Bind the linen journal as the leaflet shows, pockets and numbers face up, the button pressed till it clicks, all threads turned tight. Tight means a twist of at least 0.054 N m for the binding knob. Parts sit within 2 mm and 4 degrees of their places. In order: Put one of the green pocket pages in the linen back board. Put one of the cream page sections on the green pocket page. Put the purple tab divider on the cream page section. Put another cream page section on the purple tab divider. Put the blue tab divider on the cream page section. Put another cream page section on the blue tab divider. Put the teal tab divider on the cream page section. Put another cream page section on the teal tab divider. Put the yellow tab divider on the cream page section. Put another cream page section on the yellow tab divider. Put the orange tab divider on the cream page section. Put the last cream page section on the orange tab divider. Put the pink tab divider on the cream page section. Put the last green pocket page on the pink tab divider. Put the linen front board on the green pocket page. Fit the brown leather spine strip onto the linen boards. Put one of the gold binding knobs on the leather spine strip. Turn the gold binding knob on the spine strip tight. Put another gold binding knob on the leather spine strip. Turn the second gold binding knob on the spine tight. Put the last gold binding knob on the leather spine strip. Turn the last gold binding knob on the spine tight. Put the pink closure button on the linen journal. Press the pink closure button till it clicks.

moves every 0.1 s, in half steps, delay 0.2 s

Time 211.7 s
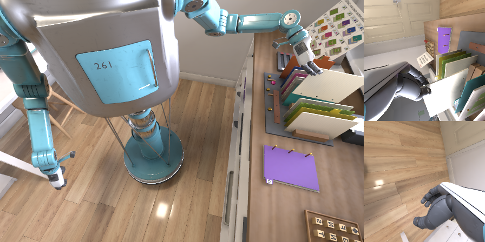C557 R353712306463584540508546412040t515519625i521574625m504575626e360614363 L634612384580556479524503597000t515458624i521446625m503446625e537594438

L501414454
L498436426
L491460407503500500500
L477480399505498497500
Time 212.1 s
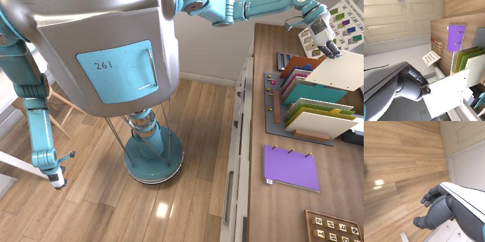C557 R353712306463584540508546412040t515519625i521574625m504575626e360614363 L634589377580556479524503597000t515458623i520446625m505445625e546584440

L465494397509498495500
L454508401511500496500
L449518404512500494500
L442526409514500493500
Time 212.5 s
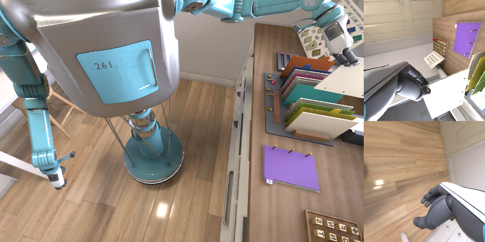C557 R353712306463584540508546412040t515519625i521574625m504575626e360614363 L629585355581556483523496597000t515458623i520446625m505445625e554580436

L439532414515500494500
L436538420515500494500
L434544423515500494500
L429550429517500495500e550456445
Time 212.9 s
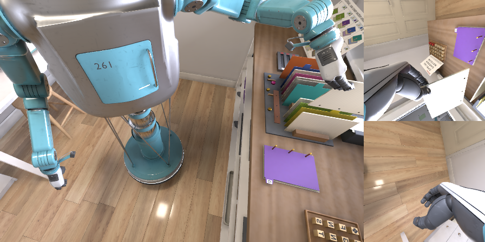C557 R353712306463584540508546412040t515519625i521574625m504575626e360614363 L616591336584554489522485596000t515458623i520446625m505445625e563576428

L430552437514500496500e556428437
L442546458511500496500t505473486e548424441
L455540476510500498500e529456452
L461536484508500499500e509514464
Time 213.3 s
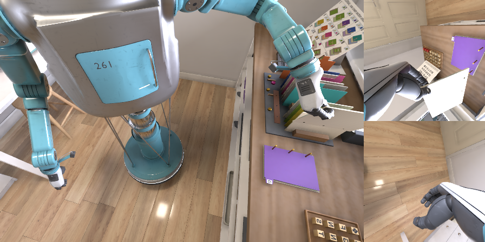C557 R353712306463584540508546412040t515519625i521574625m504575626e360613363 L603601323586551495521474594000t515458623i520446625m505445625e571567418

L460538486510500498500e491568470
L445554494513500497500
L434564505514500496500
L441558519512500494500
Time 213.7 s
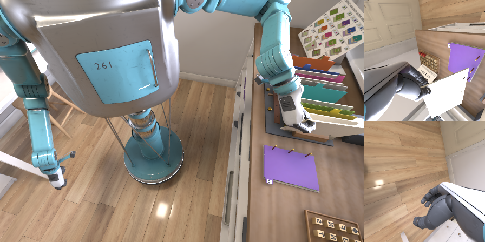C557 R353712306463584540508546412040t515519625i521574625m504575626e360614363 L594609319587550500519467592000t515458623i520446625m505445625e574569409

L460542524509500495500
L480524518
hold
L500502500502500501500
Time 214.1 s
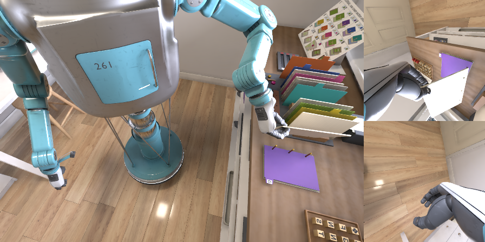C557 R353712306463584540508546412040t515519625i521574625m504575626e360614363 L583620322589546504518458589000t515458623i520446625m505445625e569581407

L500500500
hold
hold
Lt505474487m500511494
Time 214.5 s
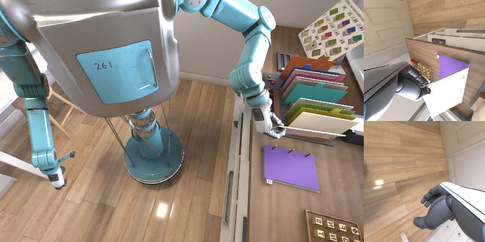C557 R353712306463584540508546412040t515519625i521574625m504575626e360614363 L582622322588547504518457589000t515458623i520446625m505445625e569582407

B504497500
B513490500
B526482500
B536474499
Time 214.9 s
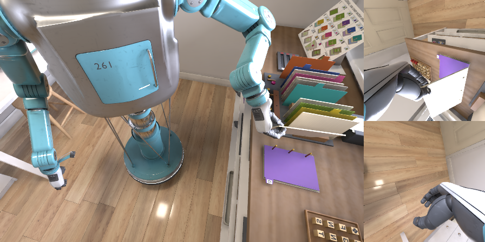C557 R352711305463584540508546411040t515519625i521574625m504575626e359614360 L582621321588547504518458589000t515458623i520446625m504446625e568582405

B541471499
B539472499
B532477500
B520485500
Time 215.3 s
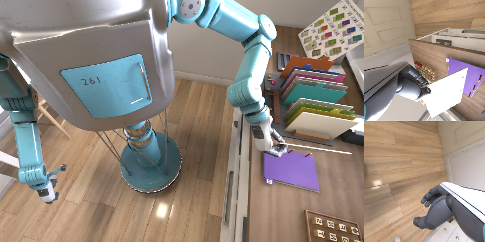C557 R347712286463584540508546412040t515519625i521574625m504575626e353614340 L576621301588547504518457589000t515458623i520446625m504446625e563582384

B507495500
hold
L503500505498500499500
L500500500
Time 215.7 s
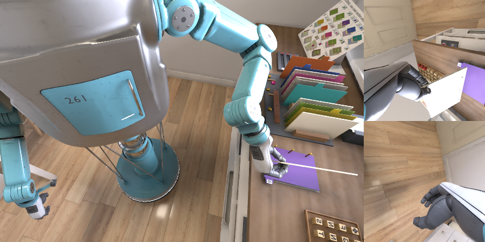C557 R344712276463584541508546412040t515519625i521574625m504575626e352614333 L573621292588547504518457588000t515458623i520446625m504446625e561582377

hold
hold
hold
hold
